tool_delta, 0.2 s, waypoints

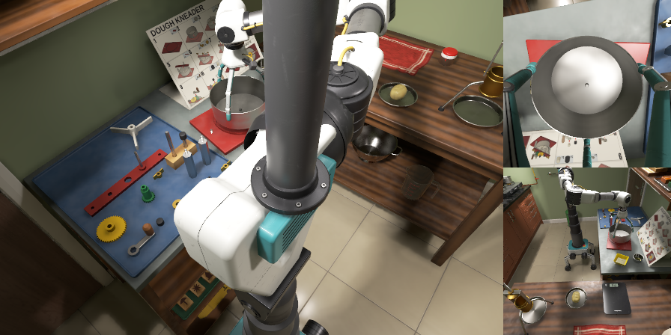R -77 748 912, 0 100 0, -98 0 -21, 175, tips 0 -107 192, 89 51 195, -92 53 193. Base. Camera 1677, -4 78 63, 100 5 0

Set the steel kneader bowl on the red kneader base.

R501499514500500500500t499525508i479485508m527479510 B500500500
